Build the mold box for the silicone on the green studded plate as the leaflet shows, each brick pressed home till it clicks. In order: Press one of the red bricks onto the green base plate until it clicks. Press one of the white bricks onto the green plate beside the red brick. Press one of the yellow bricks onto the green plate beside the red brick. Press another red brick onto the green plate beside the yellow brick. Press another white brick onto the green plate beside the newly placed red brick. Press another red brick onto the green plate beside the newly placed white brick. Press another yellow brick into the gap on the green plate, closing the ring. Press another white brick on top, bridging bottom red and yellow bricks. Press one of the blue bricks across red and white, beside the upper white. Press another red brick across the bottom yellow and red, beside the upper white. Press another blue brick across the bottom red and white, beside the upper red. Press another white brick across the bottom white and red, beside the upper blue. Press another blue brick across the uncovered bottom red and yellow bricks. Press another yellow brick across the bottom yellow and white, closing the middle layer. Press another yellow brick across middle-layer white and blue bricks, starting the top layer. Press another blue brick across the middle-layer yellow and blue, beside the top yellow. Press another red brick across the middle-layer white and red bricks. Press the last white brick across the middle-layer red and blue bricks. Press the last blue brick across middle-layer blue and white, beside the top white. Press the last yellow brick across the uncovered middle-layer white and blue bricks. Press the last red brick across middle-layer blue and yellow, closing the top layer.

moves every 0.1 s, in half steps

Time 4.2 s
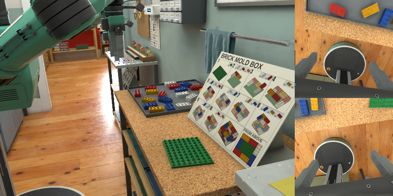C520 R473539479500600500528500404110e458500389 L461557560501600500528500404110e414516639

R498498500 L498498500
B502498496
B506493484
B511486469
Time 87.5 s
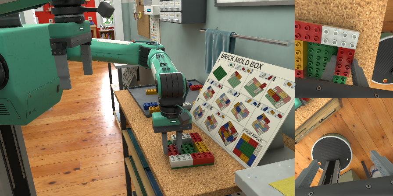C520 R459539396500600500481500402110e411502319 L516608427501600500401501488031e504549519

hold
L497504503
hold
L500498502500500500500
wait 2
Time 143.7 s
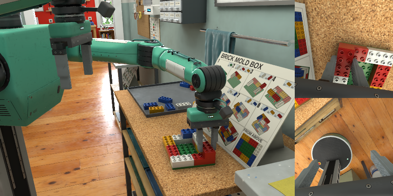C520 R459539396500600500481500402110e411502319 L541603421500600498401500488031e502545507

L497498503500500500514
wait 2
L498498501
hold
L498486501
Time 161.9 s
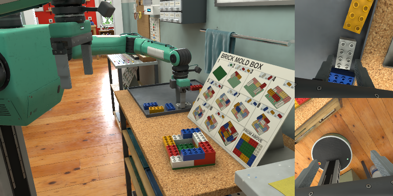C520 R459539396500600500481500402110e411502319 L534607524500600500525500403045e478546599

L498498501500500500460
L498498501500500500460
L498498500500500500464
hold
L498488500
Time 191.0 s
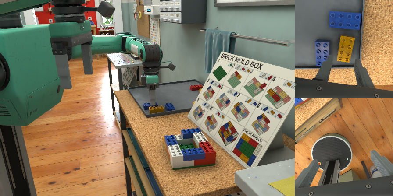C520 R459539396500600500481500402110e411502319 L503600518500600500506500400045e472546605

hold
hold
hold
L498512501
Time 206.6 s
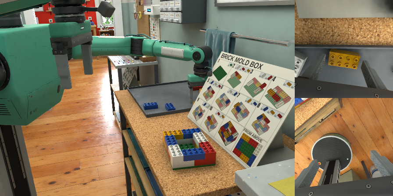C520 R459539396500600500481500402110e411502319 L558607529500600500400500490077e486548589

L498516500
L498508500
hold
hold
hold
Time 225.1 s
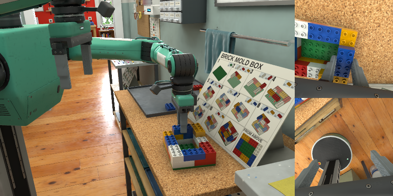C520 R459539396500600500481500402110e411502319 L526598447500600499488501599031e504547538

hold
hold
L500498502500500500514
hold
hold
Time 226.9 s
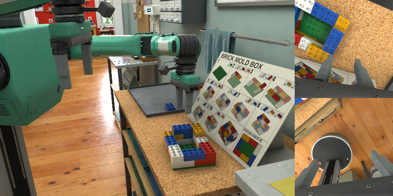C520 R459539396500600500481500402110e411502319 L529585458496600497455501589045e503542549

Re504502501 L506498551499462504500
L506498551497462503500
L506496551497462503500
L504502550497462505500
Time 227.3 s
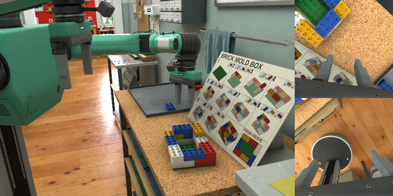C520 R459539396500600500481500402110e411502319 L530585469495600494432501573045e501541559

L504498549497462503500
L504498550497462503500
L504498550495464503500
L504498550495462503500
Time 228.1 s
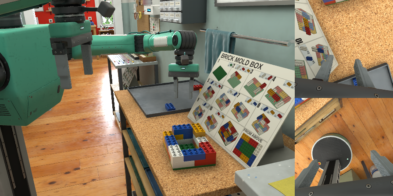C520 R459539396500600500481500402110e411502319 L533585490497599485403501526045e492544580

L504498550496462501500
L504498549496464501500
L506500549496462501500
L506498549496462501500
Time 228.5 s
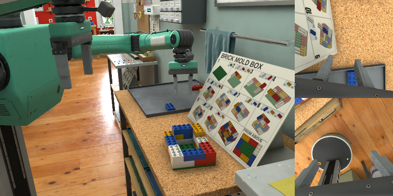C520 R459539396500600500481500402110e411502319 L534585500501598482400501498045e486545589

L508498549496462499500
L508498549494462499500
L508498549494462499500
L510498550496462499500
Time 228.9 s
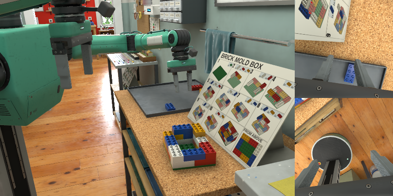C520 R459539396500600500481500402110e411502319 L536585511507597479404500470045e479545598

L514498551496462499500e474490529
L515498549497462497500e475490527
L515498549497462497500
L517498548497462497500
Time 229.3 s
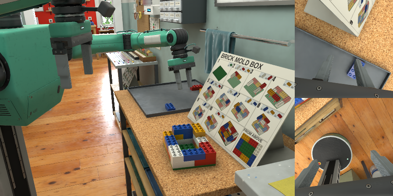C520 R459539396500600500481500402110e411503319 L539585520514597479415501448045e473544604

L519498548497464497500
L521498548497462497500
L521498547497462497500
L524498545497462495500
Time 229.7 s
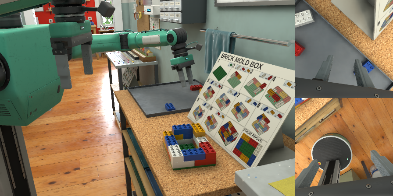C520 R459539396500600500481500402110e411503319 L544585531522596481435500424045e468544608

L526498546499462496500
L528498546499462496500
L531498543499462496500
L531500541499462496500
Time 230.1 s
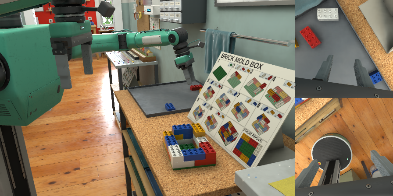C520 R459539396500600500481500402110e411503319 L550585541529595487458500409045e466544610

L533504541499462496500
L533512539500462494500
L536518538500462494500
L535524533500462494500e508502494
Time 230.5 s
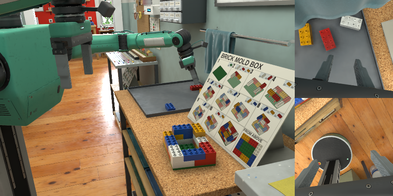C520 R459539396500600500481500402110e411503319 L557587548534594494481500402045e466545610

L533528531500462494500
L530528528501462494500
L525528525501462496500
L520526519501466496500
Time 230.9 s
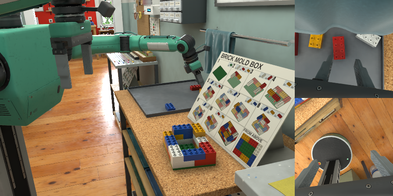C520 R459539396500600500481500402110e411503319 L565594555538593505513500401045e469546608

L515522514501468494500
L510516509501476496500
L505510505500484498500
L501504502500492498500
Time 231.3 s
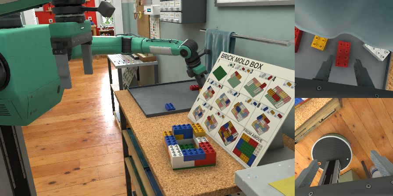C520 R459539396500600500481500402110e411503319 L568598558538592512531500405045e471548606

hold
hold
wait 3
L497498497
hold
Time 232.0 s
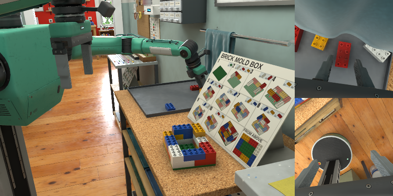C520 R459539396500600500481500402110e411503319 L568599558539591513532500405045e471548605

hold
hold
L498512501
L497528503
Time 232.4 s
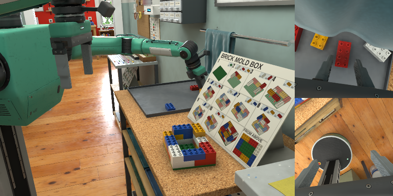C520 R459539396500600500481500402110e411503319 L567601558538591513532500405045e471549605

L497534503500498500500
L500528502
L498522500
L498516500
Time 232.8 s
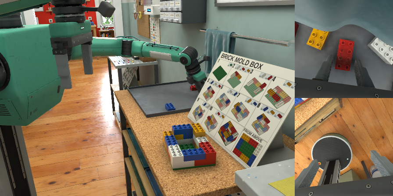C520 R459539396500600500481500402110e411503319 L568606558538591513532500405045e471551605

L498508500
hold
hold
hold
L498496500500500500460
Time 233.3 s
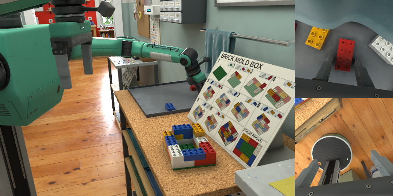C520 R459539396500600500481500402110e411503319 L568608558538591513532500405045e471551605

L498496500500500500460
L498498500500500500460
L498498500500500500490
L498488500500500500490
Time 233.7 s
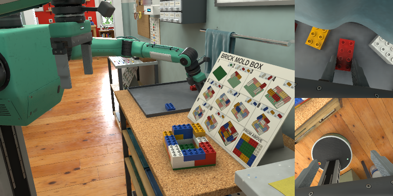C520 R459539396500600500481500402110e411503319 L568607558538591513532500405031e471551605

L498468500500500500490
L494452499500502500500e501480502
L489444495
L475448485500508500500
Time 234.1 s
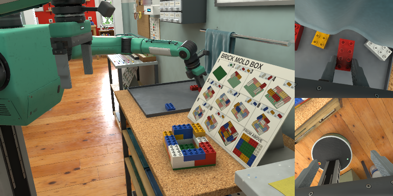C520 R459539396500600500481500402110e411502319 L567599558538591513532500405031e470548606

L459456473500518500500
L442468459500528500500
L427474445500534500500
L420482433500536500500
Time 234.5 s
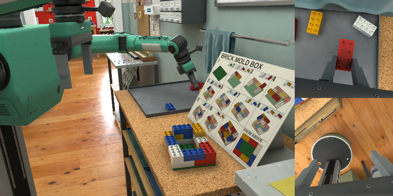C520 R459539396500600500481500402110e411502319 L554592548541591505511500401031e466546610

L417486420500538502500
L422488406500538502500e502496500
L433488399500540502500e520496484
L445486391498540500500e533498473
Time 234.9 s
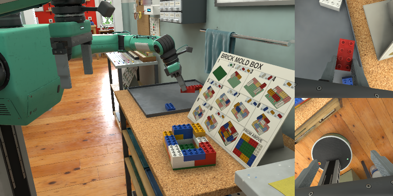C520 R459539396500600500481500402110e411502319 L539589528540591494483501402031e466545610

L456486388498538500500
L467486385500538500500
L478486381500538502500
L489486380500538502500
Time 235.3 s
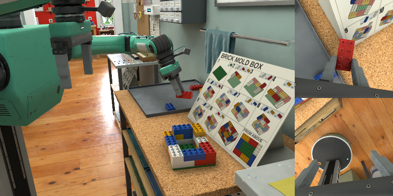C520 R459539396500600500481500402110e411503319 L533587504536592483456500410031e476546601

L499488380498538500500
L505488380498538500500e562504418
L509490381498538500500e559498412
L513490382500538498500e556498407
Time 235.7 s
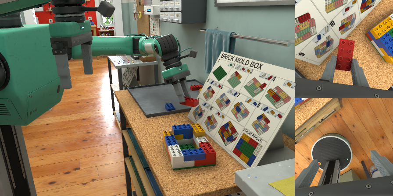C520 R459539396500600500481500402110e411502319 L535585478530592473433500426031e490547583

L515494382500538498500e551500403
L517496383498538500500
L516496385498538500500
L515498390498538500500
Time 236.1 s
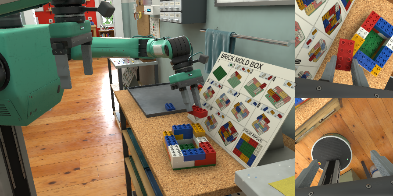C520 R459539396500600500481500402110e411502319 L538584453521592466415500447031e499547563

L513498400498538500500
L507500415498538500500
L503502431499538498500
L501506447499536498500e507504446
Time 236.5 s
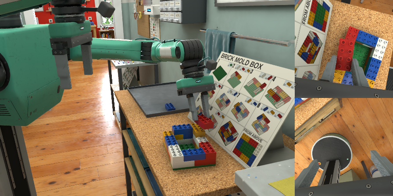C520 R459539396500600500481500402110e411502319 L540585436511592461404500473031e503549546

L499508463498530500500e503504462
L498508477500524500500e501506471
L497508487500516500500e500506482
L499510496500508500500
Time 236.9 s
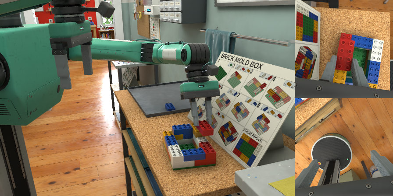C520 R459539396500600500481500402110e411502319 L540587431505592460401500487031e504549539

L498508500
L498506501
L497506503
L499506504
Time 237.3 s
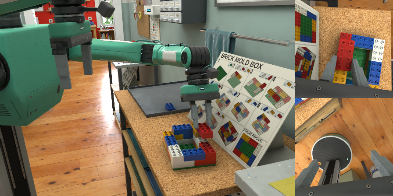C520 R459539396500600500481500402110e411502319 L540589431504592460401500489031e504550539

hold
L500500502
hold
L498498501
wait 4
L499498504
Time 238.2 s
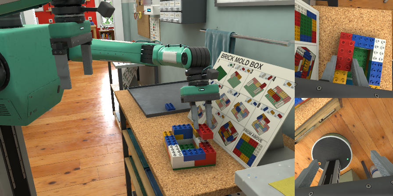C520 R459539396500600500481500402110e411502319 L540590431505592460401500488031e504551539

L499498506
hold
hold
hold
L498508501499502498500
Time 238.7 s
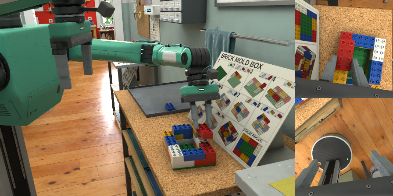C520 R459539396500600500481500402110e411502319 L540590431505591460401500488031e504551539

L497518503
L499524506
L499520506
L499518506
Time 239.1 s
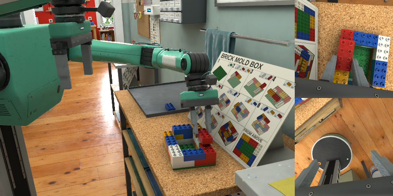C520 R459539396500600500481500402110e411502319 L540595432505591459401501489031e503553540

L497516503
L497518503502500500500
L498520501
L497530503504500501500
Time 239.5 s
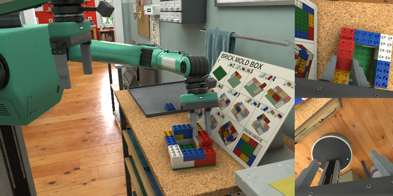C520 R459539396500600500481500402110e411502319 L540597432506591459401501489031e503555540

L497540503506500501500
hold
hold
L497520503504502501500
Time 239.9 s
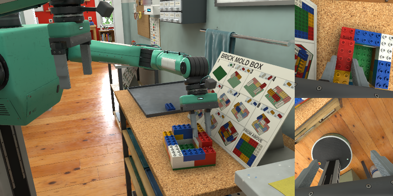C520 R459539396500600500481500402110e411502319 L540597432506591459401501489031e503555540

L498508501502502500500
L498504501
L498504501500500500500
hold
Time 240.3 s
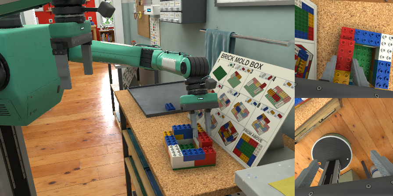C520 R459539396500600500481500402110e411503319 L540597432505591459401501490031e503555540

hold
L498498501
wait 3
L500498502500500500514
hold
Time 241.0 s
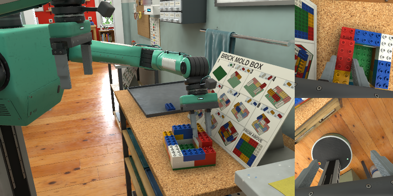C520 R459539396500600500481500402110e411502319 L540597432506591459401501489043e503555540

hold
hold
L498496501
L498486501
L497470503
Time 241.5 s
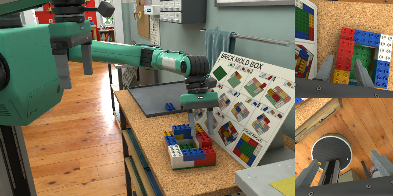C520 R459539396500600500481500402110e411502319 L540596432505591459401501489045e503555540

L494458507
L492452515500498500500
L484456531498492500500
L474466547498486500500
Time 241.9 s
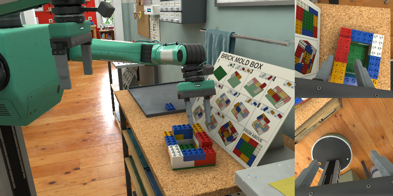C520 R459539396500600500481500402110e411502319 L538588434507591459401501487045e503551544

L465476567497482497500
L459484582497478497500
L457492598497474497500e472496602
L457496607497474497500
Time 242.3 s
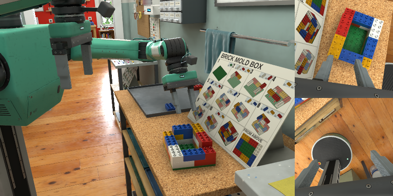C520 R459539396500600500481500402110e411503319 L531584451516590459404503471045e499550562

L464498613497476497500
L470498614497476497500
L479500616499474498500
L489500617499474498500
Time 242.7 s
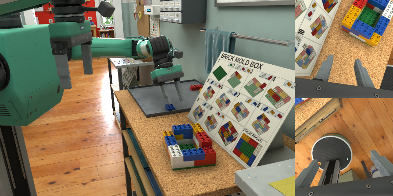C520 R459539396500600500481500402110e411503319 L524584478527588461413505452045e488551585

L503500618499474498500e432490592
L517500615499476498500e429488587
L534498613499476496500e432488574
L547498609499474496500e439488561
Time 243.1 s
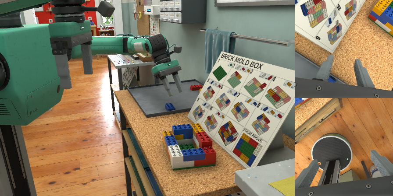C520 R459539396500600500481500402110e411502319 L529584502536587465423507437045e473548603

L562498600499474496500
L574498593499474496500
L584502585499474496500
L590506576500474494500
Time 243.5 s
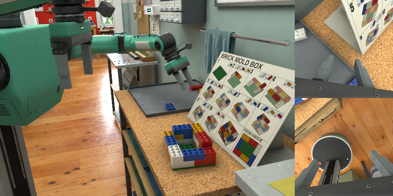C520 R459539396500600500481500402110e411503319 L545584521544585472436508423045e465547610

L597514567500474494500
L599522560500474494500
L599528551500474494500e526508478
L594532544501474494500
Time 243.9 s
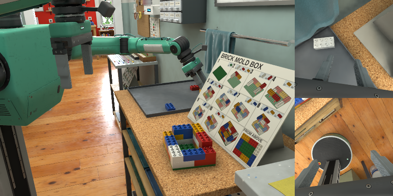C520 R459539396500600500481500402110e411503319 L564589532551583479450509414045e468549608

L584532535502474492500
L571534528502474492500
L559530521501476494500
L546526514501478494500
